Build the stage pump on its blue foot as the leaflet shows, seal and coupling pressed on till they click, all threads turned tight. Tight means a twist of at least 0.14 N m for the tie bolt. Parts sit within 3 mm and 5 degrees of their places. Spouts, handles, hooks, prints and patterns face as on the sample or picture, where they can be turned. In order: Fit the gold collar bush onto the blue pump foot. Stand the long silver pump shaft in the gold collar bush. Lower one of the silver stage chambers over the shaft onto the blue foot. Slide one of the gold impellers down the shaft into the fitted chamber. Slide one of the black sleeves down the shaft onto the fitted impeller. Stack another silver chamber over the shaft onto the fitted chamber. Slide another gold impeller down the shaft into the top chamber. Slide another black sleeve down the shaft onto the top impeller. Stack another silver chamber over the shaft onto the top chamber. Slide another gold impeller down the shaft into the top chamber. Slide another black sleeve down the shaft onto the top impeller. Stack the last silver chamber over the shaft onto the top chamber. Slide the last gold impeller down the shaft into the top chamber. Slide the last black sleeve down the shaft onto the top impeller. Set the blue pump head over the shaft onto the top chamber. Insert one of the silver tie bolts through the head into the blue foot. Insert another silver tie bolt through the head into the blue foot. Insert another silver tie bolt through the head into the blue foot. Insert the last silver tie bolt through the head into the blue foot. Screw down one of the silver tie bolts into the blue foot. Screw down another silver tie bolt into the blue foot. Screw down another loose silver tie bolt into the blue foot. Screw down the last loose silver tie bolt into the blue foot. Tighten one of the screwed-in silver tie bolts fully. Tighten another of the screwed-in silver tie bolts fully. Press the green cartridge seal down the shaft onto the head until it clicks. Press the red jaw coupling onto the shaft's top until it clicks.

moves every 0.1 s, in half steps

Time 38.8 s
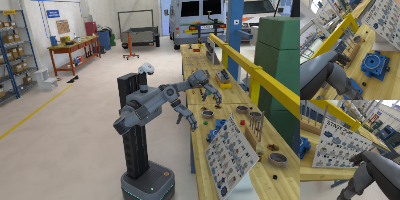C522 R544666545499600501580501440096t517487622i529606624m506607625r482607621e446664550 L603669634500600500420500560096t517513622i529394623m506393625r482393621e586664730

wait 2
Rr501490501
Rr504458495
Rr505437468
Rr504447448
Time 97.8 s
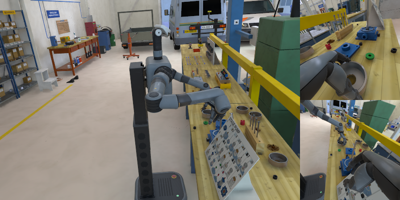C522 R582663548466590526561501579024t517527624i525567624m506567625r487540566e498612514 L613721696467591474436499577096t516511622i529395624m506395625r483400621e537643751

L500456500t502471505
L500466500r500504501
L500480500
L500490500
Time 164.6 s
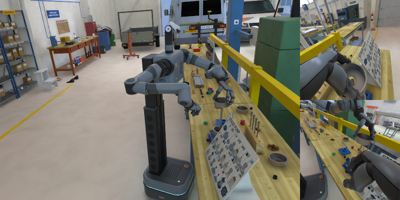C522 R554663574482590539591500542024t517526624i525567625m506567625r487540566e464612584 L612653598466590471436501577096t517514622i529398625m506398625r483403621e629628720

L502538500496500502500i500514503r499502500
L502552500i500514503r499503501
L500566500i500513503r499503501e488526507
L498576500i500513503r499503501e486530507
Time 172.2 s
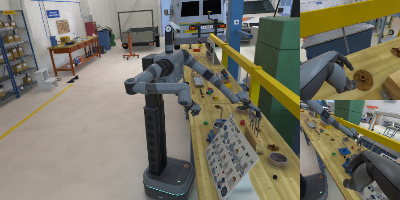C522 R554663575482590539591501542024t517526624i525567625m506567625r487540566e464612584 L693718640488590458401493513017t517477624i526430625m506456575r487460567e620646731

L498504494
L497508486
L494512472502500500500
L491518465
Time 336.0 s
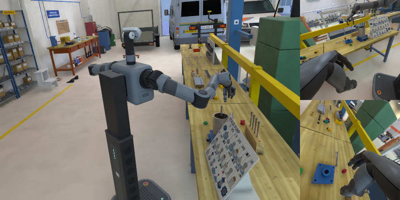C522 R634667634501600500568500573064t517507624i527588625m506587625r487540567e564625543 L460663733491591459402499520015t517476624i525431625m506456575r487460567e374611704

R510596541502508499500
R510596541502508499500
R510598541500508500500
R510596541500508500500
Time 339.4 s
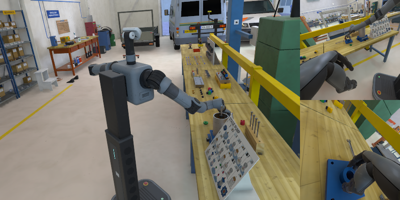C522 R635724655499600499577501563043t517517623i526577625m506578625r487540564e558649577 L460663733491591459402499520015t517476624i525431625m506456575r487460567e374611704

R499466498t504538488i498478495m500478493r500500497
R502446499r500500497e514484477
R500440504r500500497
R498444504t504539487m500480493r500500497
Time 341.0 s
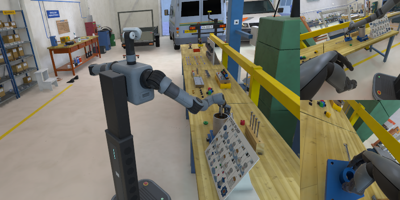C522 R635713655499600499577501563042t516517624i526575625m506576625r487542556e560646572 L460663733491591459402499520015t517476624i525431625m506456575r487460567e374611704

R497478495
R494464490499498498500
R490440480
R486420473500496500500
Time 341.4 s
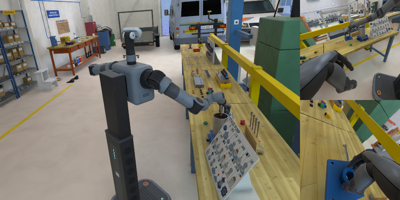C522 R634708653500600499577501564042t516517624i526575625m506576625r487542556e561645568 L460663733491591459402499520015t517476624i525431625m506456575r487460567e374611704

R484402465500494500500
R482392462500494500500
R481386460500494500500e510456438
R482386462500494500500e510450443
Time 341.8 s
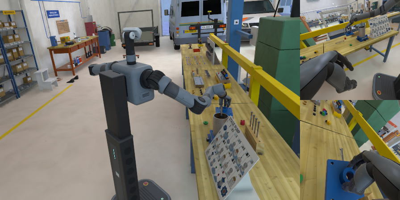C522 R631688646500600499574501567042t516517624i526575625m506576625r487542556e563638555 L460663733491591459402499520015t517476624i525431625m506456575r487460567e374611704

R484386461500494500500e508448447
R483388459e505446450
R482388457500496500500e502446452
R478394455500494500500e497446453
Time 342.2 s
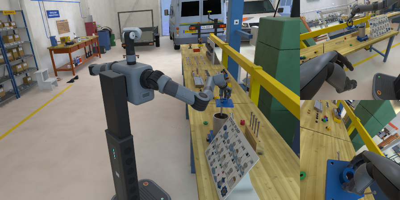C522 R628666638500600499572500570042t516517624i526575625m506576625r487542556e563628544 L460663733491591459402499520015t517476624i525431625m506456575r487460567e374611704

R474406445500494500500e489446446
R472422433500494500500e476448435
R466442416498494501500e462442425
R460458405498494501500e445442416
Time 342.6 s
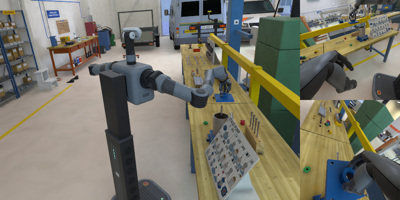C522 R622652624500600500568500573042t516517624i526575625m506576625r487542556e558617530 L460663733491591459402499520015t517476624i525431625m506456575r487460567e374611704

R458468402e437448421
R457472404500496500500e432478433
R464480419500494500500e437510449
R471490436e450524467
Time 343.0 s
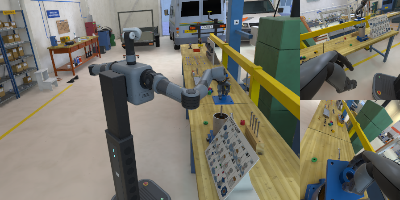C522 R614648604500600500565500576042t516517624i526575625m506576625r487542556e544613515 L460663733491591459402499520015t517476624i525431625m506456575r487460567e374611704

R484498458
R493502476498500501500
R497498490
hold
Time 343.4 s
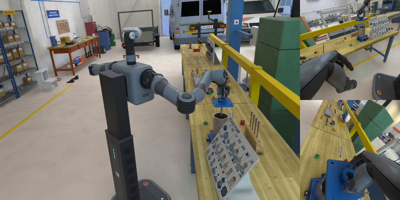C522 R612650598500600499565501576042t516517624i526575625m506576625r487542556e539616512 L460663733491591459402499520015t517476624i525431625m506456575r487460567e374611704

hold
hold
R496496500
R495504503498502501500
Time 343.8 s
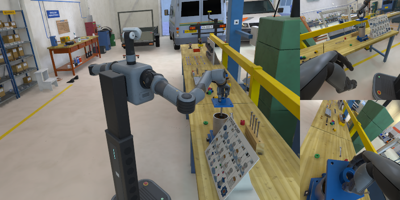C522 R612650599500600499565501576042t516517624i526575625m506576625r487542556e539616513 L460663733491591459402499520015t517476624i525431625m506456575r487460567e374611704

R495516503
R497528502497502499500 L498500501
R496546500
R496558500
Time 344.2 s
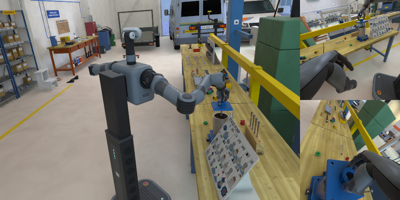C522 R611658599499600498566502575042t516517624i526575625m506576625r487542556e539617513 L460663733491591459402499520015t517476624i525431625m506456575r487460567e374611704

R496560500
R497552499
R497534502
R497518502 L496500500
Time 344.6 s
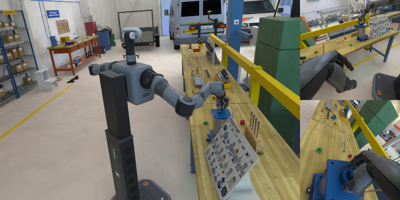C522 R611671599499600497566503575042t516517624i526575625m506576625r487542556e538621513 L461663733491591459402499520015t517476624i525431625m506456575r487460567e374611704

R497504502
R496498500
hold
hold
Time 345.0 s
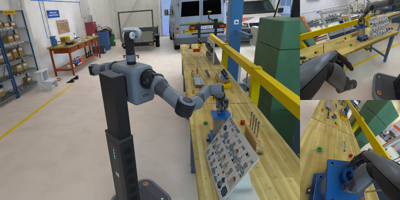C522 R611673599499600498566502575042t516517624i526575625m506576625r487542556e537622513 L460663733491591459402499520015t517476624i525431625m506456575r487460567e374611704

hold
R497490499500498500500
R499490498t506539487m500479493r500501500
R501490497
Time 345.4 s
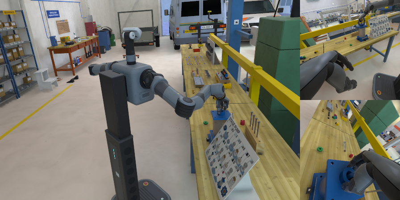C522 R611673599499600498565502576042t517517624i526575625m506576625r486542556e537622513 L460663733491591459402499520015t517476624i525431625m506456575r487460567e374611704

hold
hold
hold
R497498499t501521496i499490498m500490497
Rt499500500i500499500m500499500
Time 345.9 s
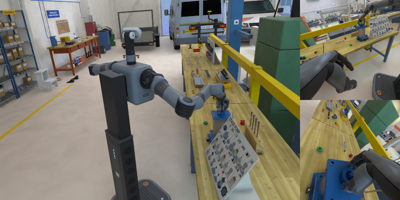C522 R612673599499600498565502576042t518517624i526575625m506576625r486543556e538622513 L460663733491591459402499520015t517476624i525431625m506456575r487460567e374611704

Rt500499500i500501500m500501500
Rt500499500i500501500m500501500
Rt500499500i500502500m500502500
Rt500498500i500502500m500502500
Rt500492499i501508499m500508499r500499504
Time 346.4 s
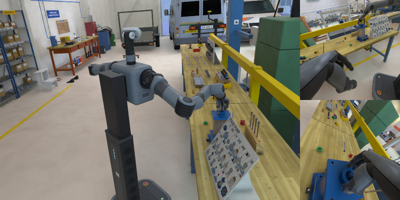C522 R612673599499600498565502576048t518514624i526578625m506579625r486543556e538622513 L460663733491591459402499520015t517476624i525431625m506456575r487460567e374611704

Rt500491499i501510499m500510499r500499505
Rt499494500i501506500m500507500r500499505
Rt499498500m500502500r500499505
Rt499501500m500499500r500499505
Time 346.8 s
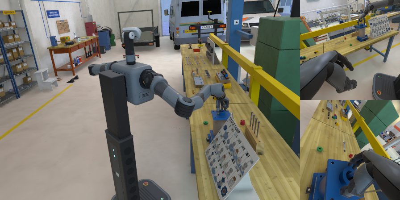C522 R611673599499600498565502576065t517506624i527587625m506588625r487541562e538622513 L460663733491591459402499520015t517476624i525431625m506456575r487460567e374611704

R500500500r500499504
R500498500t500501500
R500494500r500500501
R500484500r500500501e503488498
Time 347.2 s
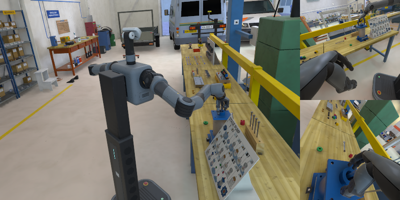C522 R611673599499600498565502576063t517507623i527586625m506587625r487540566e538622513 L460663733491591459402499520015t517476624i525431625m506456575r487460567e374611704

R500472500e502482496
R500456500
R500440500
R501432497
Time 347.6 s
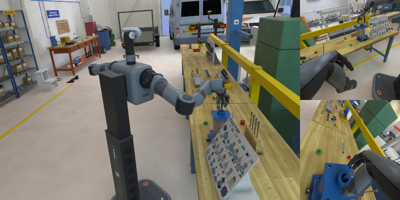C522 R612664598499600498565502576063t517507623i527586625m506587625r487540567e538618513 L460663733491591459402499520015t517476624i525431625m506456575r487460567e374611704

R506426494
R515428486
R530430475
R535442472
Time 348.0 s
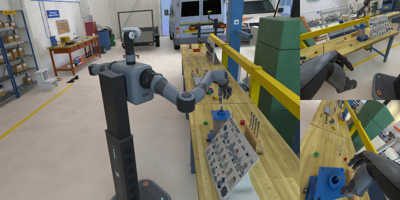C522 R615648596499600498565502576063t517507623i527586625m506587625r487540567e540614513 L460663733491591459402499520015t517476624i525431625m506456575r487460567e374611704

R530458475
R519478484
hold
R500498500
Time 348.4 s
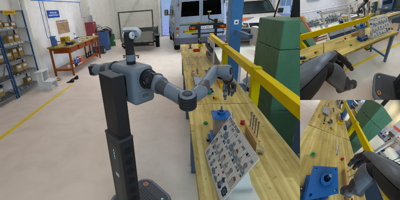C522 R619643592499600498565502576063t517507623i527586625m506587625r487540567e541613514 L460663733491591459402499520015t517476624i525431625m506456575r487460567e374611704

hold
hold
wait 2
R502504499
hold
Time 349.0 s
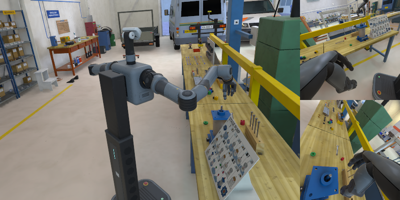C522 R619643592499600498565502576063t517507623i527586625m506587625r487540567e541613514 L460663733491591459402499520015t517476624i525431625m506456575r487460567e374611704

R503502501
hold
hold
R502500499t500501500
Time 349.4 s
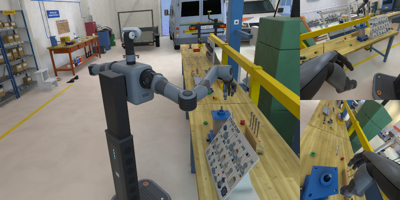C522 R619643592499600498565502576063t517507623i527586625m506587625r487540567e542613514 L460663733491591459402499520015t517476624i525431625m506456575r487460567e374611704

R507504500500502500500t500507500i499494500m500494500
R519510505501504497500t500512500i499489500m500488500
R537520511501508497500t500512500i499489500m500488500
R554530517503512498500t500511500i499488500m500488500 L500500500
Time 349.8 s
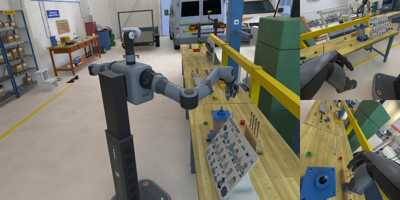C522 R625646594500600498568501573041t517518624i526576625m506575625r487540567e544611515 L460663733491591459402499520015t517476624i525431625m506456575r487460567e374611704

R569540522503514498500t500509500m500490500
R577544524504516495500t500507500m500495500
R582546524504518495500t500502500i500496500m500496500
R580546525504518495500i500499500m500499500
